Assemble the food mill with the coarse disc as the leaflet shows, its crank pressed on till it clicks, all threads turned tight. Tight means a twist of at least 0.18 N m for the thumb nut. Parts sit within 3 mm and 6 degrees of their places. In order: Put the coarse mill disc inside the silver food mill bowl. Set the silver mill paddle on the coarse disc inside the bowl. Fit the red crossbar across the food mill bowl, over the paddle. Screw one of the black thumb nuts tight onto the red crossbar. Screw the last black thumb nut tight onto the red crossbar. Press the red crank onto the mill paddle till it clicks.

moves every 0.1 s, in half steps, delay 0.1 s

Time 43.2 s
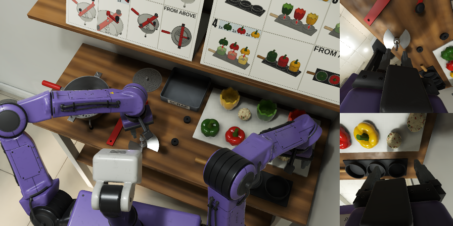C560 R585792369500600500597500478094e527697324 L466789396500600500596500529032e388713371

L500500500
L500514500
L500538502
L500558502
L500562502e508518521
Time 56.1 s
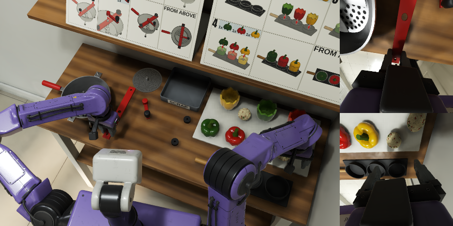C560 R585793369500600500597500478094e527697324 L435800405500600500592500462025e360735369

L407422539
L385438549
L378450551500498502500
L383462549
L409482539e474532480
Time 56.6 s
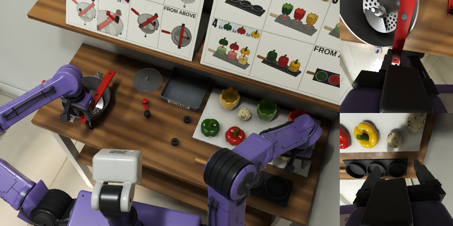C560 R585792369500600500597500478094e527697324 L412784415501600500592499461025e350739358

L436500527500498502500
L465508515
hold
hold
hold
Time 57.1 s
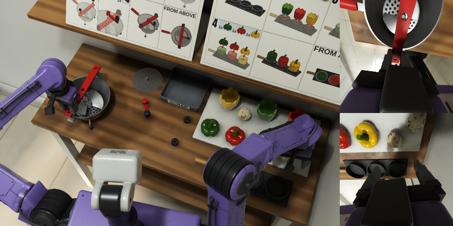C560 R585792369500600500597500478094e527697324 L404785418500600500593500462025e348743357

L500500500
L498504500
L496506500
L498510500
L498512500
L500514500
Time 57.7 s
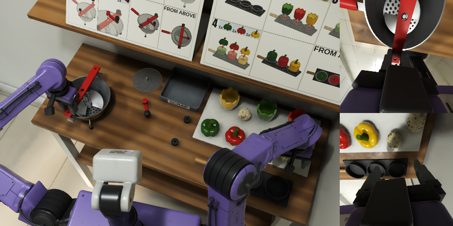C560 R585792369500600500597500478094e527697324 L404786418500600500593500462025e348743357

L500514500
L500514500
L500514500
L500514500
L500516500
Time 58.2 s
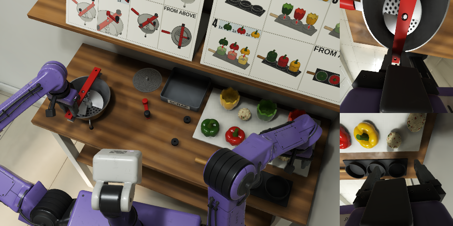C560 R585792369500600500597500478094e527697324 L404789418500600501592500462025e347745357

L500516500
L500516500
L500514500
L500514500
hold
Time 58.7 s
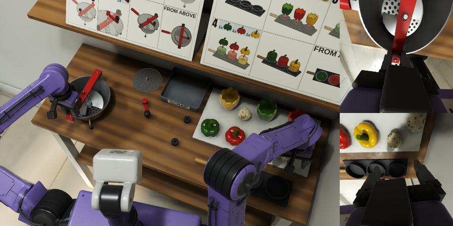C560 R585792369500600500597500478094e527697324 L404792418500600500592500462025e347746357

hold
hold
L508502497500490500500
L516502495500476500500
L529502492500458500500
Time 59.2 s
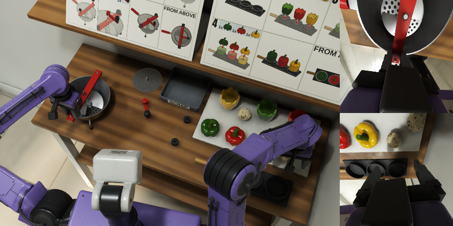C560 R585792369500600500597500478094e527697324 L405793418499600500594501465025e348745357

L541502491500442498500
L552502494500432498500e521468518
L556502498500426500500e528462522
L556502504500422498500e534458524
L557502510502424498500e540456525
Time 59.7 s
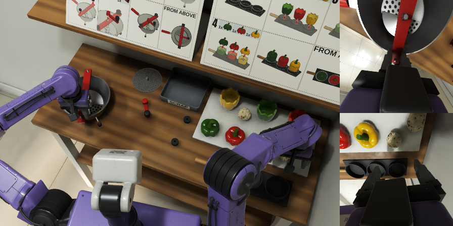C560 R585792369500600500597500478094e527697324 L414793417499600500599501512025e353738361

L555502516502424498500e544456525
L552502522502424500500e548456526
L548502528500424500500e552456526
L547502533502424500500e554458526
L541502537502428500500e552464524
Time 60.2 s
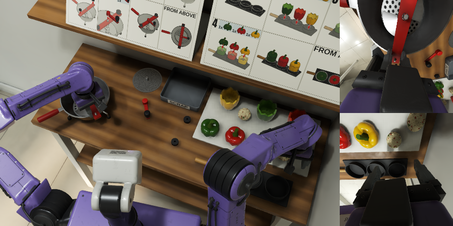C560 R585792369500600500597500478094e527697324 L424793421499600499582501558025e360730365

L535502535502434500500
L525502532502446500500
L518502525502462500500
L509502515502480500500
hold
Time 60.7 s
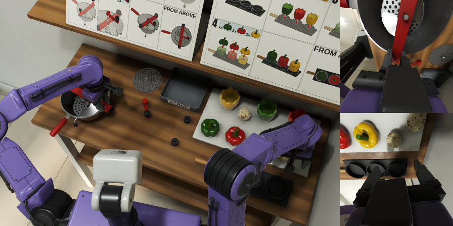C560 R585792369500600500597500478094e527697324 L430793427500600500552501586025e371723370

L500502504502496500500
hold
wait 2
L500500500500500500513
hold
hold
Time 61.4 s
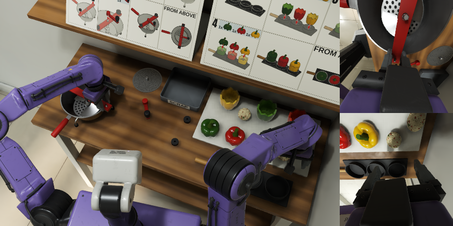C560 R585792369500600500597500478094e527697324 L430793427500600500551500586038e371723370

L500492498
L500468498
L506444496500504500500e505484490
L521430490500514500500e513478491
L545432481500526500503e522478496
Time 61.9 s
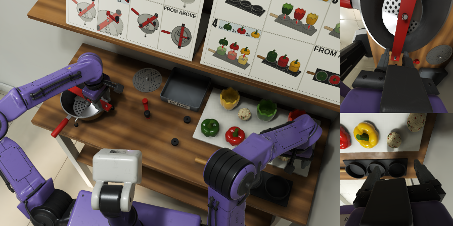C560 R585792369500600500597500478094e527697324 L431787427500600500552500586038e372721368

L577462464500544500500e535482509
L605494452500558500500e546490523
L624522442500572500500e559498536
L634532440500578500500e569502541
L638538437500580500500e578508544
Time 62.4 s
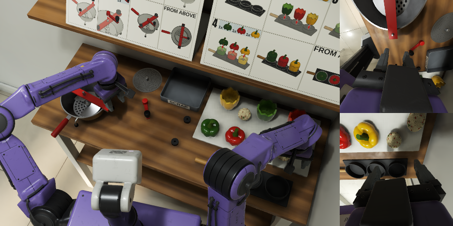C560 R585792369500600500597500478094e527697324 L449783419499600500579500561041e382718373

L639538435500582498500e586512546
L641540433500582498500e594518545
L639542435500582498500e600522543
L632550438500576498500e601530538
L618562445500568498500e595538535
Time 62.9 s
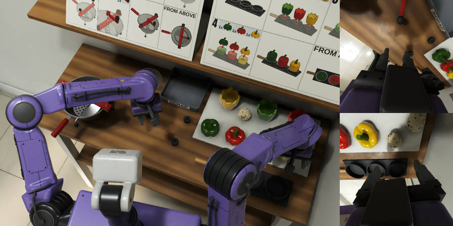C560 R585792369500600500597500478094e527697324 L475790407499600500599501513041e397720380

L587578459500550498500e575544530
L554584474500532498500e550544526
L525566488
L508536495500506498500
hold
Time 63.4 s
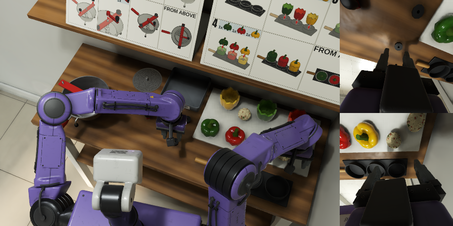C560 R585793370500600500597500478094e527697324 L493805399499600500598501478041e413729387

L500502500
hold
hold
L504506504
L508514503
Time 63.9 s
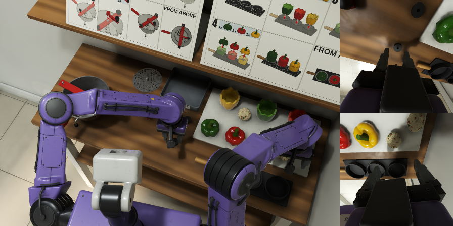C560 R585792369500600500597500478094e527697324 L493806399500600500598500478041e413729387

L510530503
L506542502
L502548502
L500544500e505524512
L498532500
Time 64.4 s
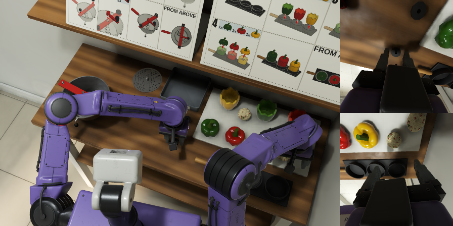C560 R585792369500600500597500478094e527697324 L494814399500600500598500478041e415732388

L500516498500500500460
hold
hold
hold
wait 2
L498470502
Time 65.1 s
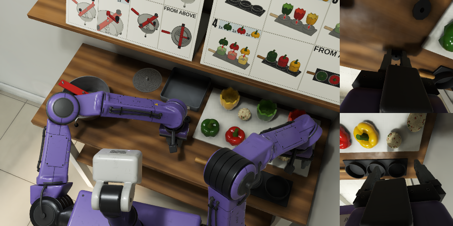C560 R585793369500600500597500478094e527697324 L494816399500600500598500478027e415734389

L492438505
L471406512e458460481
L444396522e434460479
L411402537e408470481
L387416549e394478478
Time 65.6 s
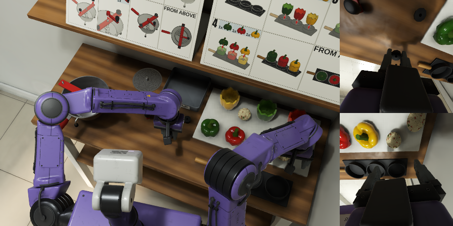C560 R585793369500600500597500478094e527697324 L487799402500600501598500478027e406727386

L372428554e388488474
L368434556e389494470
L366436554e395500466
L366436556e403504463
L366438556e411508463
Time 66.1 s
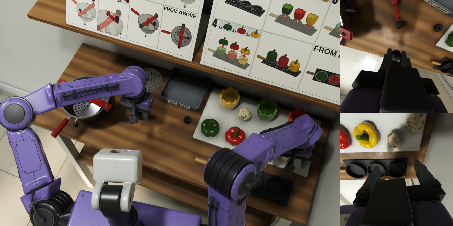C560 R585793369500600500597500478094e527697324 L460785414501600500598499478027e383726379

L368440556e423510464
L380456551e433516469
L395478544
L424518532
L452546522
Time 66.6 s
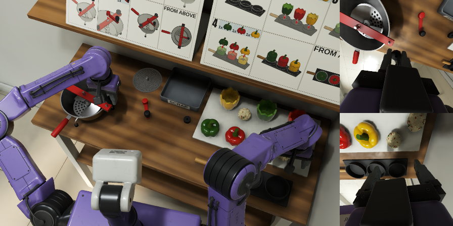C560 R585792369500600500597500478094e527697324 L436777423501600500598499478027e369729373

L475548510
hold
hold
hold
hold
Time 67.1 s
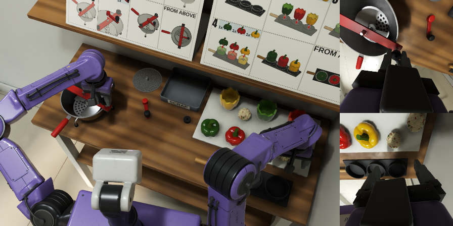C560 R585792369500600500597500478094e527697324 L433783425500600500598500478027e367732373

hold
L500502500
L500504500
L500508500
L500510500
L500512500
L500514500
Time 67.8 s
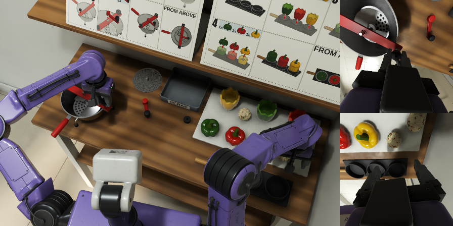C560 R585792369500600500597500478094e527697324 L433785425500600500598500478027e367733374

L500514500
L500514498
L500514498
L500514498
L500512500
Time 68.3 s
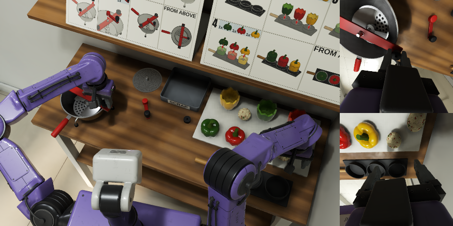C560 R585792369500600500597500478094e527697324 L433788424500600500598500478027e366734374

L500514500
L500516500
L500500502500500500500
hold
L498500504
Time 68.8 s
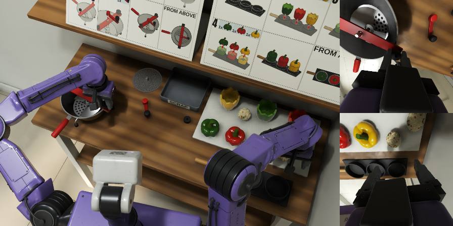C560 R585793369500600500597500478094e527697324 L433788424500600501598500478027e366733374

hold
hold
hold
L500502500498500500500
L500506500
hold
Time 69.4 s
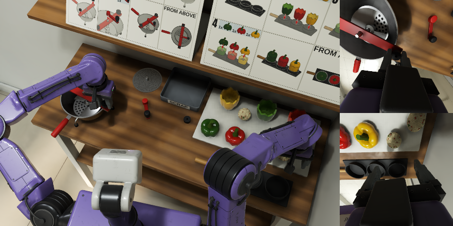C560 R585792369500600500597500478094e527697324 L433788425500600500598500478027e366733374

L498506500
L498500498
hold
hold
L500500496
hold
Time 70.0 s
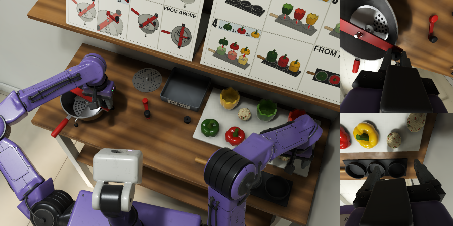C560 R585793369500600500597500478094e527697324 L433789425500600500598500478027e366734374

L502500498
hold
L502498502
L500500502
hold
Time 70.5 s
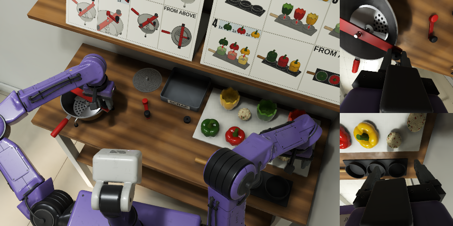C560 R585792369500600500597500478094e527697324 L433789425500600500598500478027e367733374

hold
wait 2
L500500500500546500500
L500500500500592500500e493526509
L498500500500630500500
L498500500500642500500
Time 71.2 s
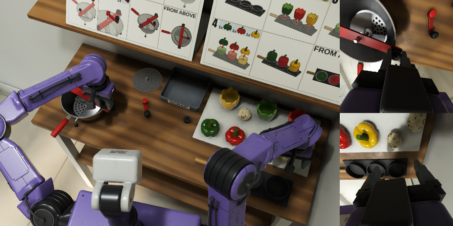C560 R585792369500600500597500478094e527697324 L433789425500600500587500450027e366737375

L498500500500644500500e495534512
L500500500500644500500
L500500500500644500500e497536512
L500502500500644502500
L500502500500644502500
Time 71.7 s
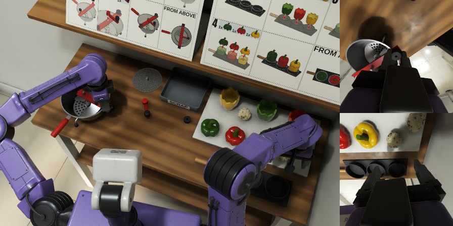C560 R585793369500600500597500478094e527697324 L433789425500600500501500400027e365743377

L500500500500644500500e499534510
L500500500500644500500
L500500500500644500500
L500500500500644500500e501534510
L500500500500646500500
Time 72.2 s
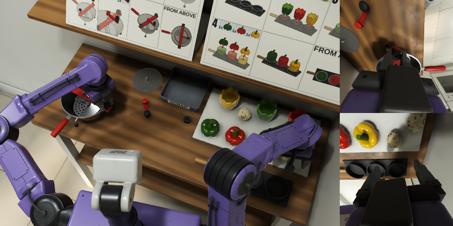C560 R585792369500600500597500478094e527697324 L433789425499600500414500449027e365750379

L500500500500646500500
L500500500500644500500e503532508
L500500500500644500500
L500500500500644500500
L500502500500646500500e505538508
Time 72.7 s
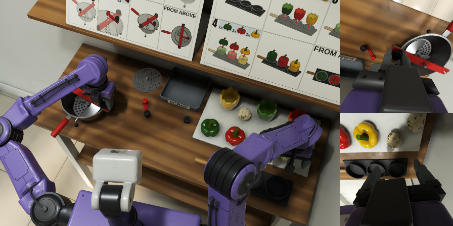C560 R585793369500600500597500478094e527697324 L433789425500600501413499549027e365757381

L500500500500644500500
L500500500500644500500
Re500502500 L500500500500636500500e511538509
L500500500500598500500
L500502500498554500500
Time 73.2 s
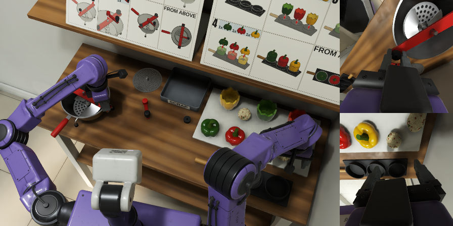C560 R585793369500600500597500478094e527697324 L433789425501600501496499600027e367764383

L500500500
hold
hold
L500500500500500500511
L500500500500494500500
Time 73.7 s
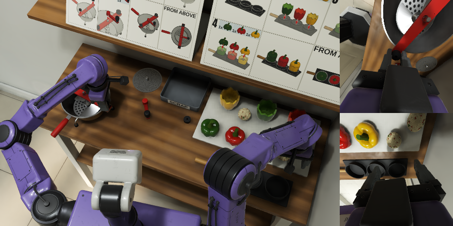C560 R585792369500600500597500478094e527697324 L433789425500600500511500599027e367765383

L500500500502456500500
L500500500500410500500
L500500500500374500500e494468494
L500500500500360500500
L500500500500358500500
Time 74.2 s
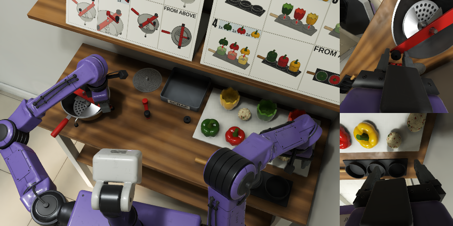C560 R585792369500600500597500478094e527697324 L433789425500600500472500596038e366761382

L500498500500358500500
L498498500500356500500e495468492
L498498500500356500500
L500500500500356500500
L500500500500358500500e497470492
